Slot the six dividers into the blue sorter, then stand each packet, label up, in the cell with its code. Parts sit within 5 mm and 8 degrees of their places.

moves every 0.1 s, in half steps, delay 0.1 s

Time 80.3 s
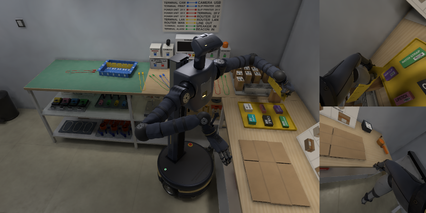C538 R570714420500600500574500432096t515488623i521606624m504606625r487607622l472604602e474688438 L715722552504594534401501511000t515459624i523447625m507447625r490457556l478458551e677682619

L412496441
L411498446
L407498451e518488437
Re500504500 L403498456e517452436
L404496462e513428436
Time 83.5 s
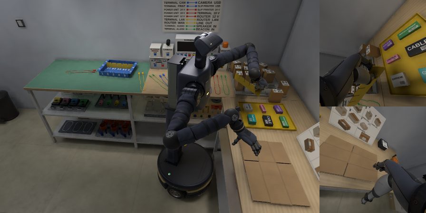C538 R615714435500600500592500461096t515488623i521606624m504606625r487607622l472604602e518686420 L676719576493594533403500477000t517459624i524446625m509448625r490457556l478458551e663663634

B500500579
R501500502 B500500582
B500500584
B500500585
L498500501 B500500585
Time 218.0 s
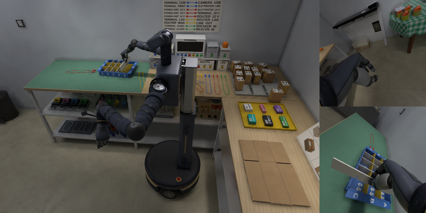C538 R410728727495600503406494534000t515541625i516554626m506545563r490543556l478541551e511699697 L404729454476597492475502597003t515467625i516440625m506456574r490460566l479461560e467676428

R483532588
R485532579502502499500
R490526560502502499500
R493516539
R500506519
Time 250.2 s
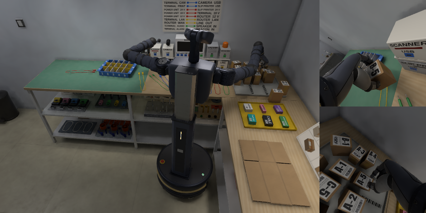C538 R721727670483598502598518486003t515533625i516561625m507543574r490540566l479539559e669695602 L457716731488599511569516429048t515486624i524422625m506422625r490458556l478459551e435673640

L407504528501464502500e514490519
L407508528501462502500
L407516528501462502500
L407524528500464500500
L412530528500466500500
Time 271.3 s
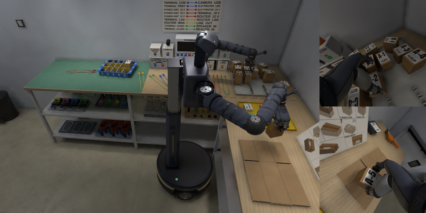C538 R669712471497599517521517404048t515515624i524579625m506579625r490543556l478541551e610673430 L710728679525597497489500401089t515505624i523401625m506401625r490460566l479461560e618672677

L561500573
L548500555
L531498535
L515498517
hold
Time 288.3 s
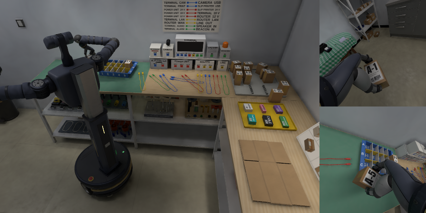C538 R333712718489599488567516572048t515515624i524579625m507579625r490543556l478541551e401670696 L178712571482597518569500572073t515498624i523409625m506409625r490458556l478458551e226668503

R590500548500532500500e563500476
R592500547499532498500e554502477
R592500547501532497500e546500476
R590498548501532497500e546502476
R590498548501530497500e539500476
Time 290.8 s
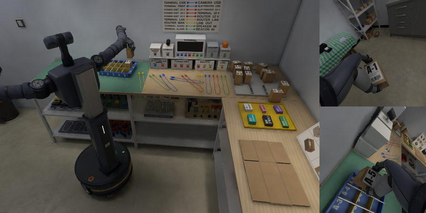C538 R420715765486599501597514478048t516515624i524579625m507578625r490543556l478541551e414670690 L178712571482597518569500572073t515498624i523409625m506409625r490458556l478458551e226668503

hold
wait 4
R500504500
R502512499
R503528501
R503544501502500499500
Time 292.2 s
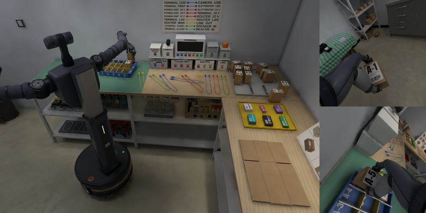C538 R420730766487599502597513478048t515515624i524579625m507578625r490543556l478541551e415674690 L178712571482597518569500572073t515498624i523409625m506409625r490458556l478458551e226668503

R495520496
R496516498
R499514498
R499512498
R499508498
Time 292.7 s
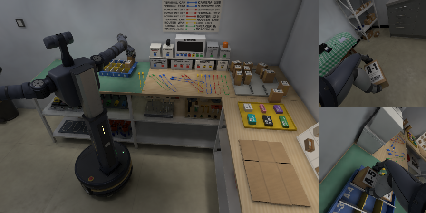C538 R419735765487599502597513478048t515515624i524579625m507578625r490543556l478541551e415675690 L178712571482597518569500572073t515498624i523409625m506409625r490458556l478458551e226668503

hold
hold
hold
R502506499
R502514499
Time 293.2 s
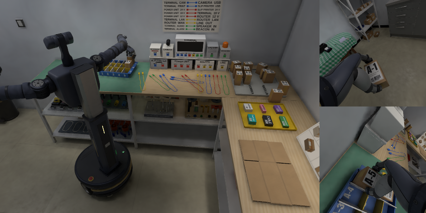C538 R419737765487599502597513478048t515515624i524579625m507578625r490543556l478541551e415675690 L178712571482597518569500572073t515498624i523409625m506409625r490458556l478458551e226668503

R503526501
R501532502
R500532500
R500526500
R502518499
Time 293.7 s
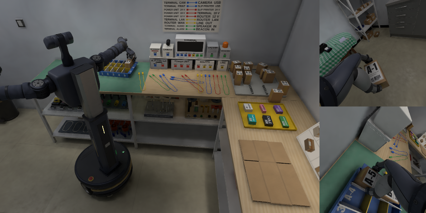C538 R419744765487599502597513478048t515515624i524579625m507578625r490543556l478541551e413676691 L178712571482597518569500572073t515498624i523409625m506409625r490458556l478458551e226668503

R502508499
R500502500e503508501
R500502500
hold
hold
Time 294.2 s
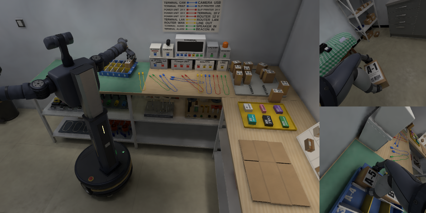C538 R420745765487599502597513478048t515515624i524579625m506579625r490543556l478541551e413678691 L178712571482597518569500572073t515498624i523409625m506409625r490458556l478458551e226669503

R500502500t501519497i499491499m499490498
Rt500506500i500497500m500497500
Rt500499500i500501500m500501500
Rt500498500i500502500m500502500
R498502501t500498500i500503500m500503500 L502500499
Rt500496500i500504500m500504500
Rt500495500i500505500m500505500r500498504l500499504
R502500499t500497500i500503500l500499503 L500498500
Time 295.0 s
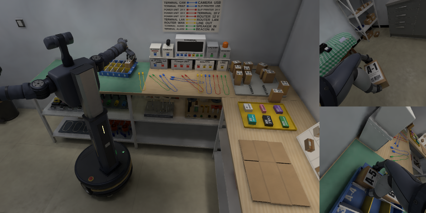C538 R419746765487599502597513478059t515510624i524584625m507584625r490543556l478541551e413678691 L178712571482597518569500572073t515498624i523409625m506409625r490458556l478458551e226669503

R502498499i500501500m500501500r500498507l501498506
R502490499i500499500m500499500r500500504l500500503
R500480500r500500504l500500503
R495462496500498500500l500500502
R489448490500494500500r500500502
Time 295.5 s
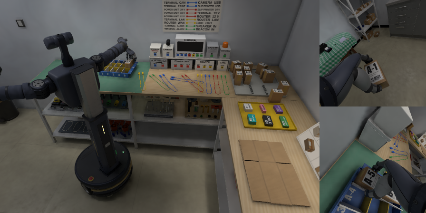C538 R419741765487599502597513478061t515508624i524585625m506585625r490541564l478540557e414677691 L178712571482597518569500572073t515498624i523409625m506409625r490458556l478458551e226669503

R473444479500486500500r500500502
R456450466500478500500l501500501
R440460455500470500500r500499501
R431472448500466500500
R426484444498464501500
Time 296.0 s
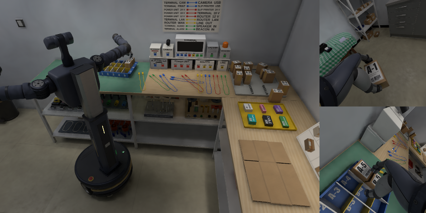C538 R407729755487599500599513500061t515508624i524585625m506585625r490540566l479540559e425679684 L178712571482597518569500572073t515498624i523409625m506409625r490458556l478458551e226669503

R426490444498464501500
R426496444498462501500
R426498444498462501500
R425500445498464501500
R425500445498464501500
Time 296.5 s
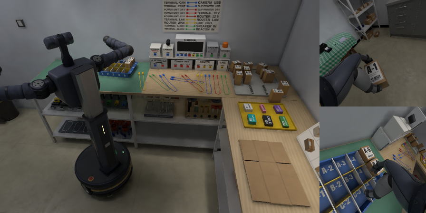C538 R387728741488599495594513533061t515508624i524585625m506585625r490540566l479540559e429681681 L178712571482597518569500572073t515498624i523409625m506409625r490458556l478458551e226669503

R426500444498464501500
R426500444498464501500
R426500444498464501500
R426500444498464501500
R428500448498464501500
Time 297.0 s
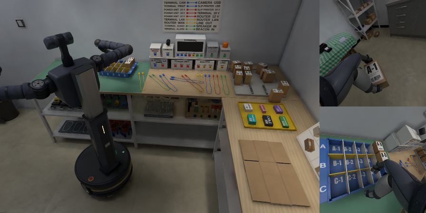C538 R367728725490599491578513561061t515508624i524585625m506585625r490540566l479540559e426680683 L178712571482597518569500572073t515498624i523409625m506409625r490458556l478458551e226669503

R436498452500468500500
R450498465500476500500
R467500476498484501500
R486500488498492501500
hold
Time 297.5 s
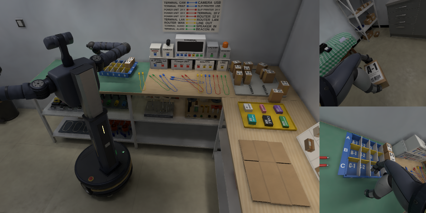C538 R356728717492599489564513576061t515508624i524585625m506585625r490540566l479540559e422678686 L178712571482597518569500572073t515498624i523409625m506409625r490458556l478458551e226669503

hold
R500500500
hold
B500500497
B500500492
B500500485
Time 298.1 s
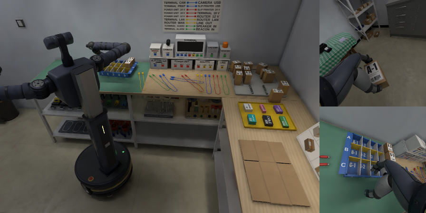C538 R357728717492599489565513575061t515508624i524585625m506585625r490540566l479540559e423678685 L178712572482597518570500572073t515498624i523409625m506409625r490458556l478458551e225669504

L501498502 B500500478
R503500501 B500500472
L502498503 B500500466
B500500461
R503500501 B500500455
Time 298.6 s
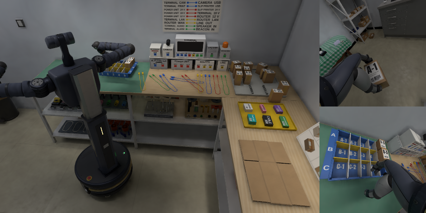C538 R374728715491599490573513567061t515508624i524585625m506585625r490540566l479540559e436678677 L180712592484597520577500564073t515498624i523409625m506409625r490458556l478458551e219669519

B500500449
L501498502 B500500444
R502500499 B500500440
B500500436
B500500431
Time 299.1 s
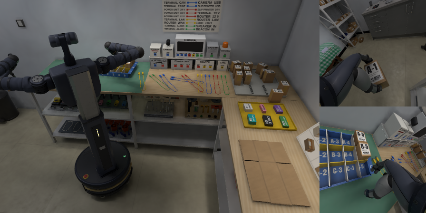C538 R405728707489599492585513551061t515508624i524585625m506585625r490540566l479540559e458678657 L190712627488597523589500546073t515498624i523409625m506409625r490458556l478458551e213669548

R502500499 B500500427
B500500424
R502500499 L503498501 B500500421
B500500419
B500500416
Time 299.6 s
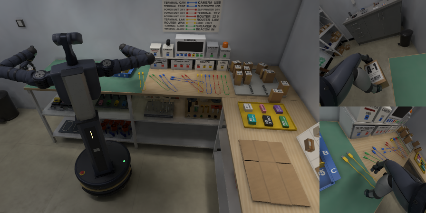C538 R443728687487599496596513525061t515508624i524585625m506585625r490540566l479540559e480678623 L214712670495597525598500519073t515498624i523409625m506409625r490458556l478458551e214669587

B500500415
B500500413
B500500412
B500500412
B500500412
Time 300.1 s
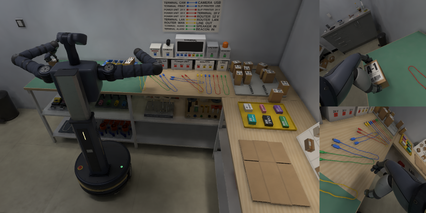C538 R478728651487599500599513493061t515508624i524585625m506585625r490540566l479540559e492678580 L255712709503597525599500487073t515498624i523409625m506409625r490458556l478458551e228669630

B500500413
B500500414
B500500416
B500500418
B500500420
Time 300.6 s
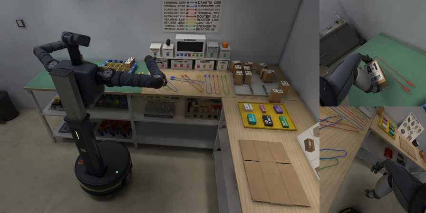C538 R499728608487599504592513463061t515508624i524585625m506585625r490540566l479540559e490678535 L305712731511597523590500457073t515498624i523409625m506409625r490458556l478458551e255669665

B500500423
B500500426
B500500430
B500500434
B500500439
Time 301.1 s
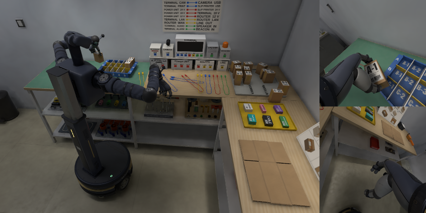C538 R505728567489599507579513440061t515508624i524585625m506585625r490540566l479540559e477678500 L351712738517597519576500435073t515498624i523409625m506409625r490458556l478458551e285669687

L497500499 B500500443
B500500448
B500500454
L498498501 B500500460
R499500503 B500500465
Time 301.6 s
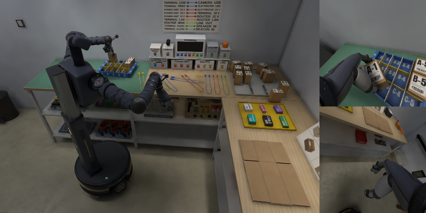C538 R503728539490599509566513426061t515508624i524585625m506585625r490540566l479540559e463678478 L383712735520597516562500422073t515498624i523409625m506409625r490458556l478458551e309669697

B500500471
B500500477
R500498500 L497498499 B500500483
R501498502 L496498500 B500500489
hold
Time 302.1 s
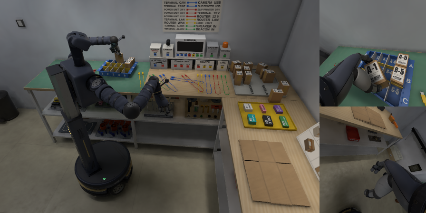C538 R501728528491599510560513421061t515508624i524585625m506585625r490540566l479540559e456678469 L396712732521597514556500417073t515498624i523409625m506409625r490458556l478458551e319669700

hold
L500500500
hold
hold
hold
Rt500492500i500509500m500509500 L492500510500504500500
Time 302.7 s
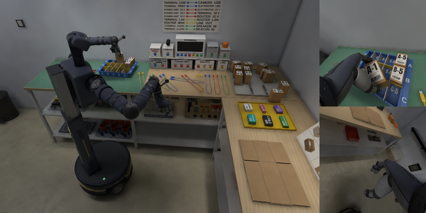C538 R501728528491599510560513421061t515508624i524585625m506585625r490540566l479540559e457678470 L396712732521597514556500417073t515498624i523409625m506409625r490458556l478458551e319669700

Rt500486500i500513500m500515500 L481504523500512500500
Ri500513500m500513500 L466508540500520500500
L455510553500526500500
Ri500502500 L449512562500530500500
L447512567502532499500
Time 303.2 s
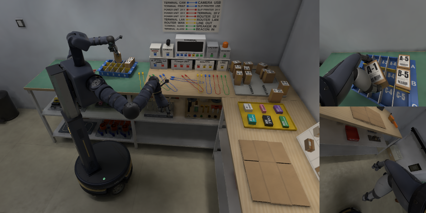C538 R501728528491599510560513421090t515494624i524600626m507599625r490540566l479540559e457678470 L387714743523597509539500408073t515498624i523409625m506409625r490458556l478458551e307673698

L447512567502534499500
L446512568502534499500
L446516568499534498500
L447520567499534498500
L447524567502534499500
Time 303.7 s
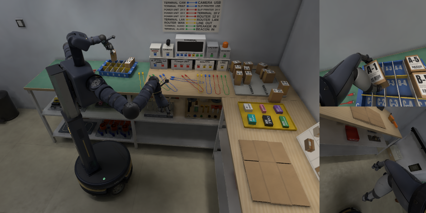C538 R501728528491599510560513421090t515494624i524599626m507599625r490540566l479540559e457678470 L373719761525597501509499400073t515498624i523409625m506409625r490458556l478458551e294677693

L447528567502532499500
L451530565500532500500
L455528560502530499500
L465520547502522499500
L475512529502514499500
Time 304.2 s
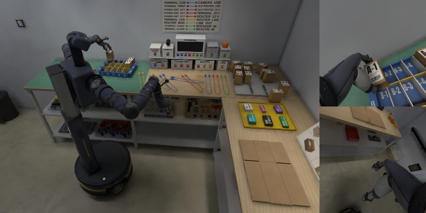C538 R501728528491599510560513421090t515494624i524599626m507599625r490540566l479540559e457678470 L361726777525597495482500402073t515498624i523409625m506409625r490458556l478458551e293678692

L489502513t500475499i499511500m500512500
L498500504500502500500
L502498499
hold
hold
hold
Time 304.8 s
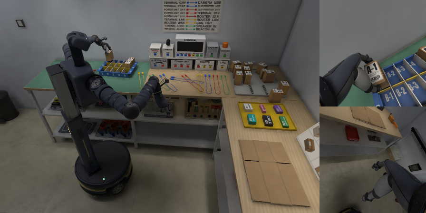C538 R501728528491599510560513421090t515494624i524599626m507599625r490540566l479540559e457678470 L359727779525597494478500402073t514497624i523409625m506409626r490458556l478458551e294678693

hold
R501500497
hold
Lt502476499m500513499
R499500498
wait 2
L500502500501500502500
L498504501502500503500
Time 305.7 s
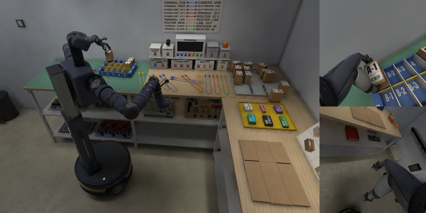C538 R501728527491599510560513421090t515494624i524599626m507599625r490540566l479540559e456678469 L359727779525597495479500402073t515498624i523409625m506409626r490458556l478458551e294678693

L498510501503500505500
L498512501503500505500
L500516500
L502518499501498502500
L502518496
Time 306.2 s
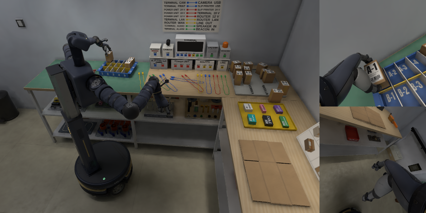C538 R501728527491599510560513421090t515494624i524599626m507599625r490540566l479540559e456678469 L359731779521598496479501402073t515498624i523409625m506409626r490458556l478458551e294679693

L502516496
Re501500502 L501516497e500494500
L501514497
L501508497
L499508498
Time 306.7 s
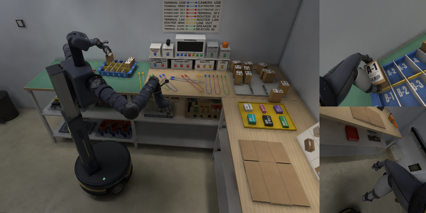C538 R501728527491599510560513421090t515494624i524599626m507599625r490540566l479540559e456678469 L360735778521598497479501402073t515498624i523409625m506409626r490458556l478458551e295678693

hold
hold
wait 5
L500504500
L500512500
L500526500
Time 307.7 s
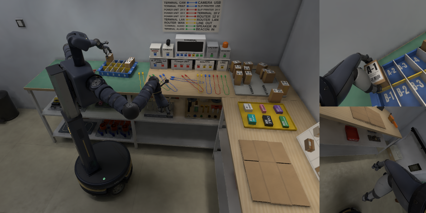C538 R501728527491599510560513421090t515494624i524599626m507599625r490540566l479540559e456678469 L359737779521598497479501402073t515498624i523409625m506409626r490458556l478458551e295679693

L498534501
L498534501
L500526500
L501516497t503475499
L499508498
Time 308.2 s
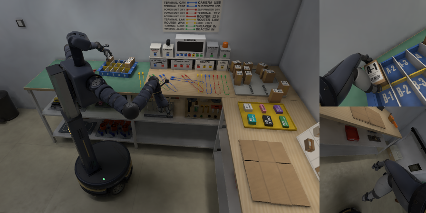C538 R501728527491599510560513421090t515494624i524599626m507599625r490540566l479540559e456678469 L359745779521598497479501402073t515498624i523409625m506409626r490458556l478458551e296680694

L500504500
L500500500
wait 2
L500500500t500481500i499508500m500509499
Lt500494500i500503500m500503500
Lt500501500i500499500m500499500
Lt500502500i500498500m500498500
Lt500503500i500497500m500497500
Lt500503500i500496500m500496500
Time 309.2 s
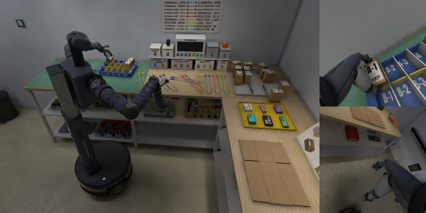C538 R501728527491599510560513421090t515494624i524599626m507599625r490540566l479540559e456678469 L359745779521598497479501402079t516501624i523406625m506406626r490458556l478458551e296680694

Lt500503500m500496500r500500503l501502503
Lt499502500m500498499r500501504l501503504
L500498500m500499499r500500505l500501503
L500492500r500500504l501502503
L500480500r500500504l501502503
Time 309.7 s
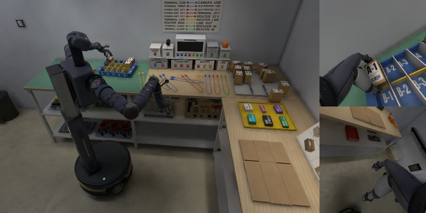C538 R501728527491599510560513421090t515494624i524599626m507599625r490540566l479540559e456678469 L359745779521598497479501402086t515504624i523403625m506403625r490458561l478460555e296680694

L502464496500502500500r500500502
L505452490501506502500r500500502l500500502
L515454475502514503500
L523464460500520504500
L532476448501528506500r500501501l500499501
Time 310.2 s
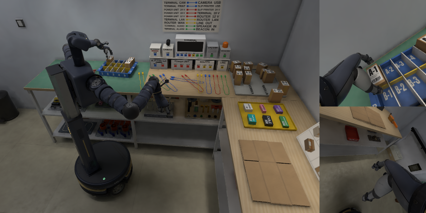C538 R501728527491599510560513421090t515494624i524599626m507599625r490540566l479540559e456678469 L362734774519598496471502404086t515504624i523403625m506403625r490458564l479462558e293679692

L538486439502532508500
L539492434502534508500r500501501
L539494434502534508500
L539494434502534508500
L539494434503534505500
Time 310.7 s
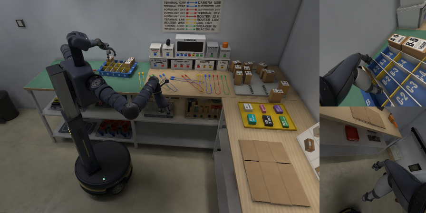C538 R501728527491599510560513421090t515494624i524599626m507599625r490540566l479540559e456678469 L372732757510599494443501418086t515504624i523403625m506403625r490460566l478461559e290679690

L539492434503534505500
L539492434504534507500
L539492434504534507500
L539494434506534506500
L539494437505534504500
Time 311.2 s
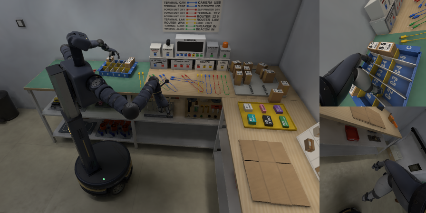C538 R501728527491599510560513421090t515494624i524599626m507599625r490540566l479540559e456678469 L382730739503600497420501439086t515504624i523403625m506403625r490460566l478461559e290679690

L535494441505530504500
L527494456504522502500
L517496471501516502500
L508498486
L502500496500502500500
